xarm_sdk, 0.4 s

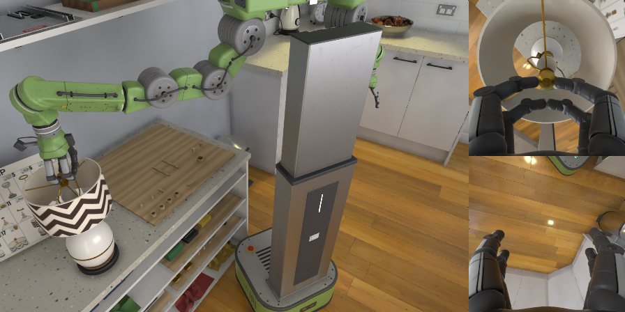R 232 -542 944, 0 0 -100, 71 71 0, 126, tips 18 -74 147, 18 74 147, -18 74 147, -18 -74 147. L 12 783 1141, 0 1 -100, 98 -21 0, 20, tips 18 18 130, 18 -19 130, -18 -8 129, -18 8 129. Base. Camera -822 634 1734, 72 -32 -61, -42 -91 -3
right.set_servo_cartesian([232.1, -542.5, 943.8, 179.9, -0.2, 135.0])
right.set_gripper_position(850)
right.move_thumb(18.4, -73.8, 146.7)
right.move_index(18.4, 73.7, 146.7)
right.move_middle(-18.4, 73.7, 146.7)
right.move_ring(-18.4, -73.7, 146.7)
left.set_servo_cartesian([12.0, 783.0, 1141.2, -179.9, -0.5, 77.9])
left.set_gripper_position(135)
left.move_thumb(18.2, 17.6, 129.9)
left.move_index(18.4, -18.5, 130.4)
left.move_middle(-18.4, -7.8, 129.3)
left.move_ring(-18.4, 8.0, 129.3)
base.move(0.0, 0.0, 0.0)

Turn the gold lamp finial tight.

right.set_servo_cartesian([232.2, -541.6, 944.3, 179.9, -0.2, 135.0])
right.move_index(18.4, 73.6, 146.7)
right.move_middle(-18.4, 73.6, 146.7)
right.move_ring(-18.4, -73.6, 146.7)
left.set_servo_cartesian([11.8, 783.2, 1135.5, -180.0, -0.1, 78.1])
left.set_gripper_position(217)
left.move_thumb(18.2, 25.2, 131.1)
left.move_index(18.4, -25.8, 131.7)
left.move_middle(-18.4, -16.5, 129.7)
left.move_ring(-18.4, 16.7, 129.7)
base.move(-0.1, 0.1, 0.0)
